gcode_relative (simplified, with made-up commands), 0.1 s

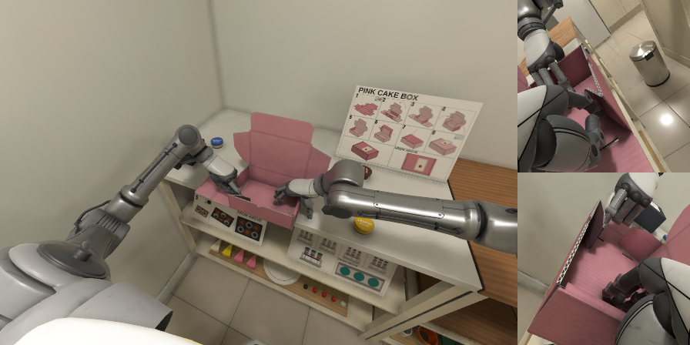R 552 102 875, 2 5 -100, 15 99 5, 104, tips 9 -8 133, 25 113 135, 7 113 135, -11 113 132. L 514 335 883, 0 -9 -100, -3 100 -9, 0, tips 27 -85 102, 31 -120 130, 6 -44 70, -11 -41 63. Base. Head 25 43. Camera 127 33 1434, 66 30 -69, 42 -91 0

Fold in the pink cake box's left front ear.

T2 G91 G1 X4.1 Y13.8 Z-0.5 A-1.6 B-0.3 C2.5 S0.4
T2 M100 (index) 1.0 -0.1 -0.6
